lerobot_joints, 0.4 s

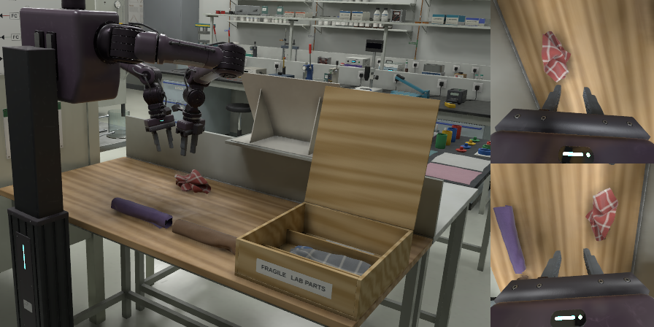R joints 81 45 -102 108 -69 -8 59, 421 -151 1042, -1 11 -99, 100 3 0, 43. L joints 85 23 -111 93 -54 -6 45, 473 21 1018, 8 -21 -97, -92 37 -15, 43. Torso joints 942. Base. Camera -982 -1416 1544, 78 56 -28, 59 -81 4
{"right_j1.pos": 81.3, "right_j2.pos": 45.4, "right_j3.pos": -102.0, "right_j4.pos": 107.8, "right_j5.pos": -69.0, "right_j6.pos": -8.2, "right_j7.pos": 58.8, "right_grip.pos": 39, "left_j1.pos": 84.6, "left_j2.pos": 23.4, "left_j3.pos": -111.0, "left_j4.pos": 92.6, "left_j5.pos": -53.8, "left_j6.pos": -5.7, "left_j7.pos": 45.1, "left_grip.pos": 39, "t1.pos": 941.7, "forward.pos": 0.0, "left.pos": 0.0, "turn_left.pos": 0.0}

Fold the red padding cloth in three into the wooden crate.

{"right_j1.pos": 81.3, "right_j2.pos": 45.4, "right_j3.pos": -102.0, "right_j4.pos": 107.7, "right_j5.pos": -69.0, "right_j6.pos": -8.2, "right_j7.pos": 58.8, "right_grip.pos": 39, "left_j1.pos": 83.2, "left_j2.pos": 26.1, "left_j3.pos": -114.1, "left_j4.pos": 86.9, "left_j5.pos": -42.4, "left_j6.pos": 1.5, "left_j7.pos": 23.3, "left_grip.pos": 36, "t1.pos": 942.0, "forward.pos": 0.0, "left.pos": -0.2, "turn_left.pos": 0.0}
